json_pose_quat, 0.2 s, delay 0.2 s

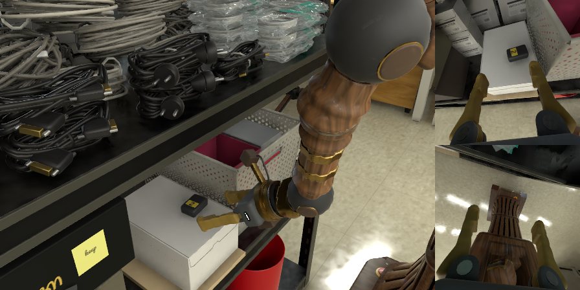R 359 61 453, 0 0 -100, 0 -100 0, 100. L 453 448 175, 83 7 -55, 9 -100 0, 79. Camera 89 895 662, 55 -67 -51, -78 -63 -1
{"right": {"position": [0.359, 0.061, 0.453], "rotation": [0.001, 1.000, 0.000, -0.001], "gripper": 0.100}, "left": {"position": [0.453, 0.448, 0.175], "rotation": [0.020, -0.879, -0.038, -0.476], "gripper": 0.079}}

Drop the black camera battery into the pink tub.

{"left": {"position": [0.515, 0.432, 0.152], "rotation": [0.020, -0.868, -0.047, -0.493]}}
